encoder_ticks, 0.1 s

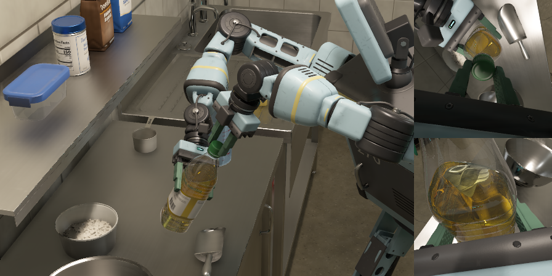R joints -33 134 38 107 19 10 -125, 578 -154 170, 49 73 -47, 85 -30 42, 76. L joints 140 2 -93 73 -75 73 -100, 528 -115 305, 31 -32 -89, -6 93 -36, 35. Torso joints 449. Camera 1235 1102 1125, -42 -76 -49, -87 50 -3
1673,3571,2482,3266,2268,2157,626,76,3636,2071,995,2883,1198,2874,911,35,449

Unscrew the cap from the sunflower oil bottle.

1674,3569,2483,3270,2266,2154,624,71,3658,2071,966,2888,1225,2852,1207,25,450
